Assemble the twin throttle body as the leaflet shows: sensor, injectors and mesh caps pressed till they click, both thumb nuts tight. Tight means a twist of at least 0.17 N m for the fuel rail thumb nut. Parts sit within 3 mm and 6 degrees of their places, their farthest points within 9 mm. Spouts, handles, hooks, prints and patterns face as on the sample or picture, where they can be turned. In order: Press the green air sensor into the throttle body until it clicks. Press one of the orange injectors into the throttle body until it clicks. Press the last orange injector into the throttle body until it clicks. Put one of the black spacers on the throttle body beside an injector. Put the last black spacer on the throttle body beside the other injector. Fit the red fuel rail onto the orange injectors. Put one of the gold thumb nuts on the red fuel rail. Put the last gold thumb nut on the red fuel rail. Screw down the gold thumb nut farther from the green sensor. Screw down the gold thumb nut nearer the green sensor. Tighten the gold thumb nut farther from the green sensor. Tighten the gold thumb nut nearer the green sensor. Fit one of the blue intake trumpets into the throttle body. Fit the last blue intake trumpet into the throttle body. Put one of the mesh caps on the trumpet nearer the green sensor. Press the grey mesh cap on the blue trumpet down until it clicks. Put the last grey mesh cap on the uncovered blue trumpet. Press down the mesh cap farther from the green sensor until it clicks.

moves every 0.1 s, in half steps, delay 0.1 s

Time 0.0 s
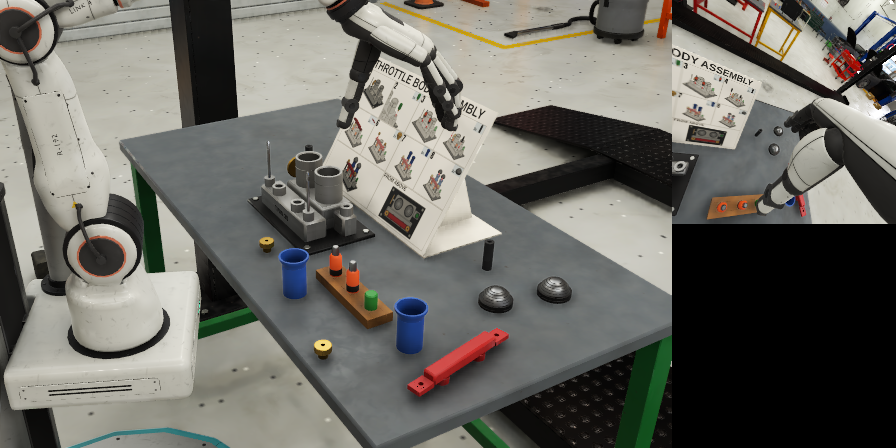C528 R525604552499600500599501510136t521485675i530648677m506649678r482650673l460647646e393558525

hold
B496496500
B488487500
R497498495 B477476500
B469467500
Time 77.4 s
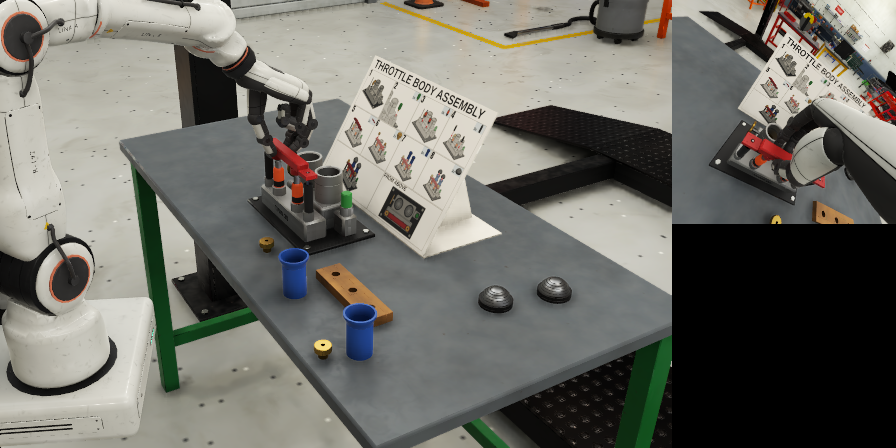C528 R474642612501600500589499545019t521545676i534584678m509586678r485561580l469560572e391557506

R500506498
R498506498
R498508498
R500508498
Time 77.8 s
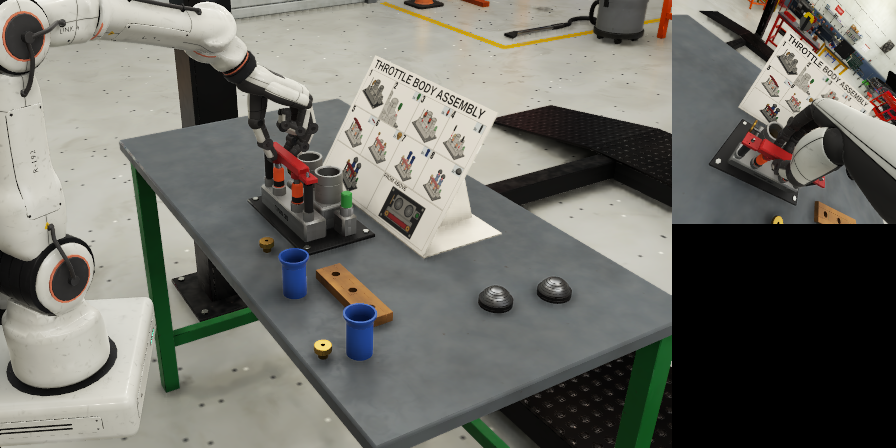C528 R474644612501600500589499545018t521545676i534584678m509586678r485561580l469560572e392557507

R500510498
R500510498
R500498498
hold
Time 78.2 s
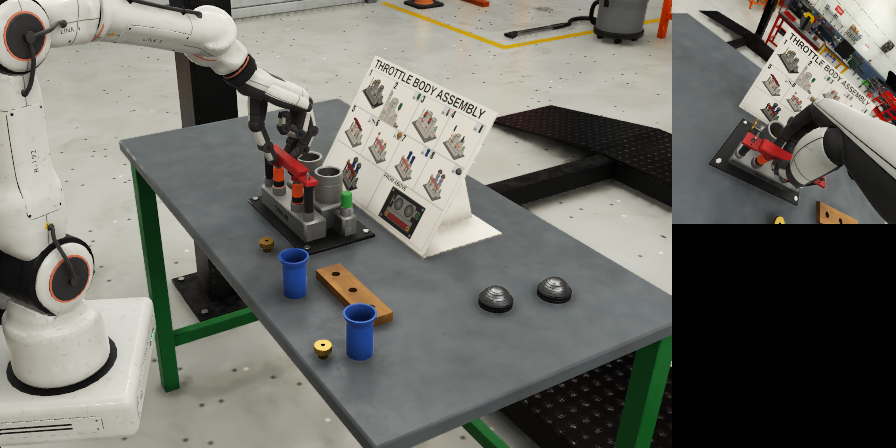C528 R474646612501600500589499545018t520545676i534584678m509586678r485561580l469560572e392557507

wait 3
R498496498
Rt504519495m500493497
Rt502509498i499494499m500497499
Rt500499500i500501500m499500500
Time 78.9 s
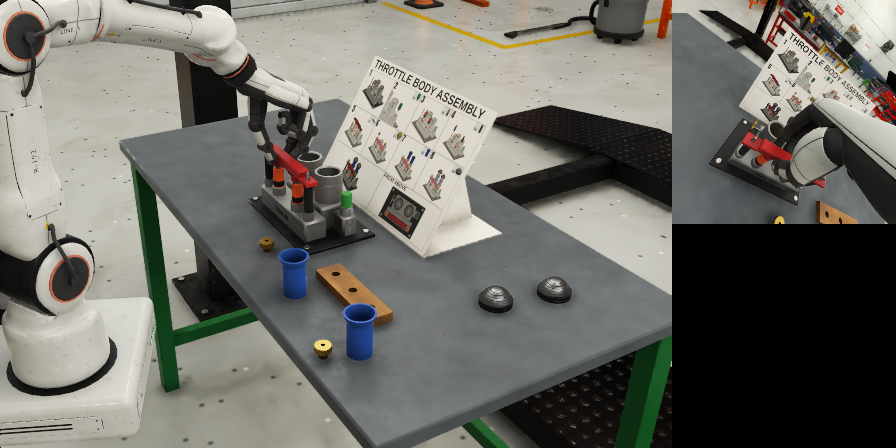C528 R474645612501600500589499545020t521545677i534585678m509586678r485561580l469560572e392557507

Rm500501500
Rt500499500i500502500m500502500
Rt500499500i500502500m500502500
Rt500497500i500503500m500503500
Rt500496500i500503500m500503500
Rt501498500i500504500r500499502l500499502
Rl501497504
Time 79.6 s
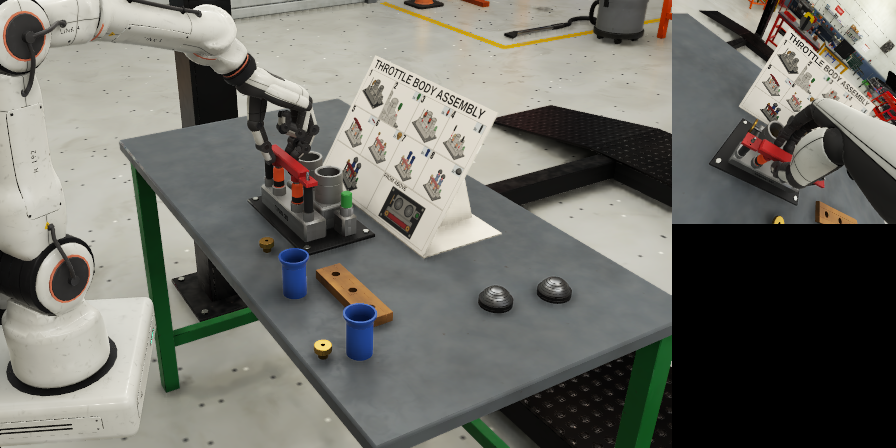C528 R474645612502600500589499545028t520540677i534589678m509590678r485561580l469560572e392557507

Rt501501500m500501500r501497509l501497508
Rr501498506l500499504
Rr500499504l500500502
Rr499500503l501500502
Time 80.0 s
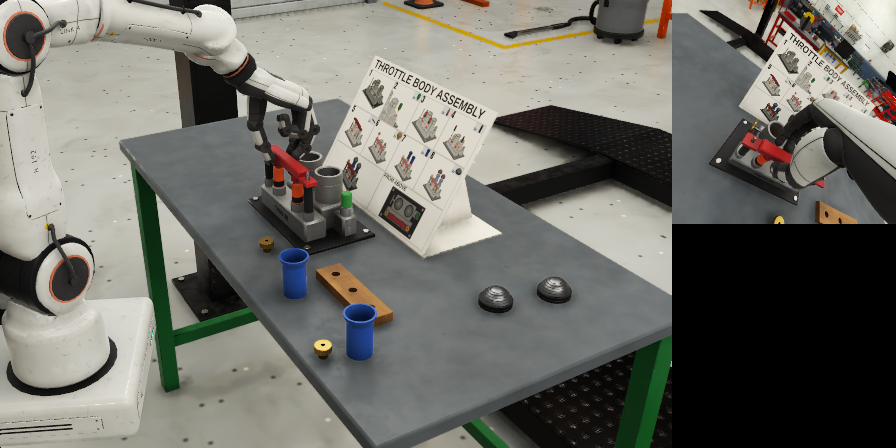C528 R474645612501600500589499545030t521540677i534592678m509592678r486558587l469557579e392557507

hold
Rr500500503
Rr500500503l500500502
Rr500500503l500500502
R501500496r500500503l500500502
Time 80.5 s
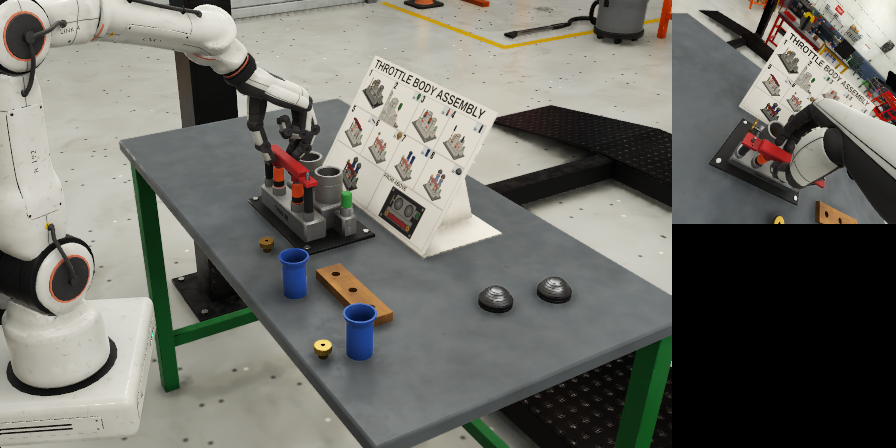C528 R474645612501600500589499545030t521540677i534592678m509592678r486558591l469556582e392557507

Rl501500502
Rl501499501
Rl501499501
hold
R500494498t500498500i500503500m500503500
R498476498t500495500i500506500m500505500
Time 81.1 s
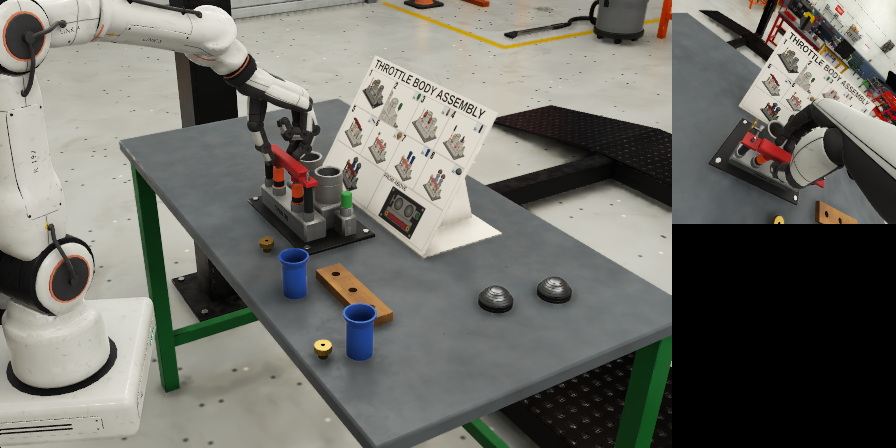C528 R474645612501600500589499545030t521540677i534592678m509592678r486557594l470555584e392557507

R499458494500502500500i500505500
R497446481500512500500
R493446469500522500500
R490460458500528500500
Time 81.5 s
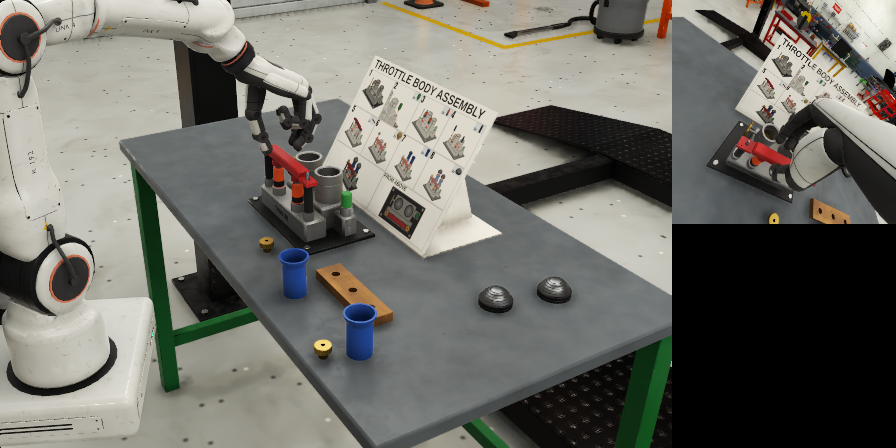C528 R474638610501600500591499542040t521536677i534597678m509597678r486557594l470555584e390557505

R490476450500534500500
R490488448498536500500
R488492448498536500500
R488498448498536500500
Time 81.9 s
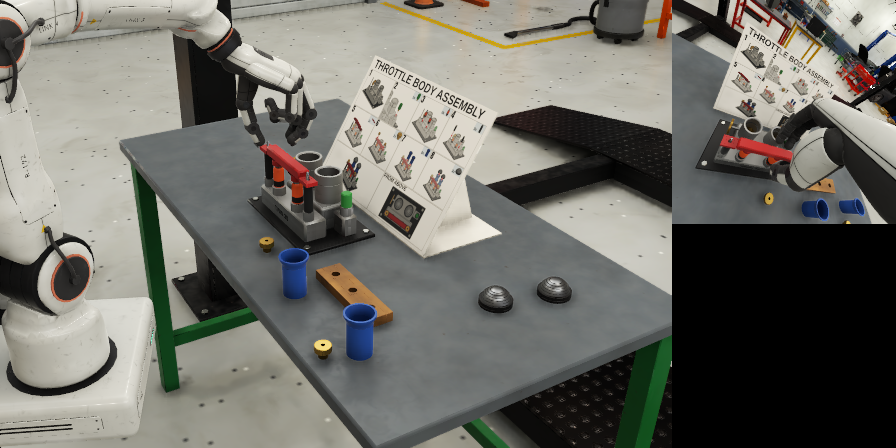C528 R471632600502600501598498519040t521536677i534597678m509597678r486557594l470555584e387557499

R490500446498536500500
R490508448498536500500
R488520448498536502500
R490544450498534502500
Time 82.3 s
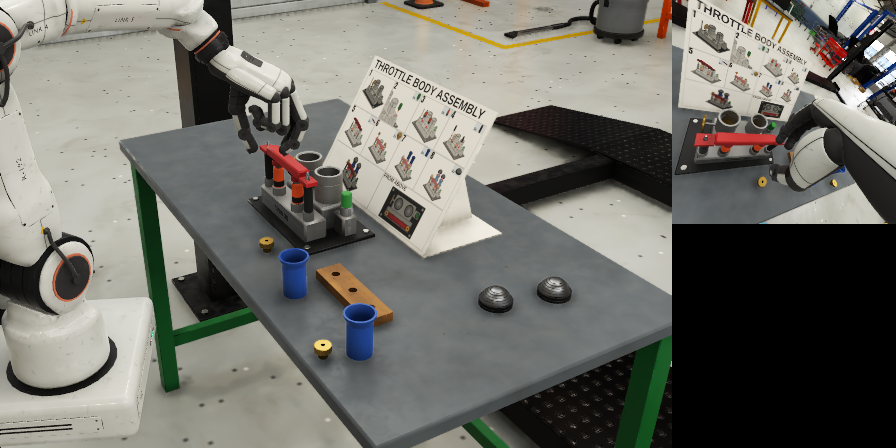C528 R469633588503600500599497488040t521536677i534597678m509597678r486557594l470555584e385557495

R491568452496532499500
R495592467496522499500
R499602482498512500500
R500604490
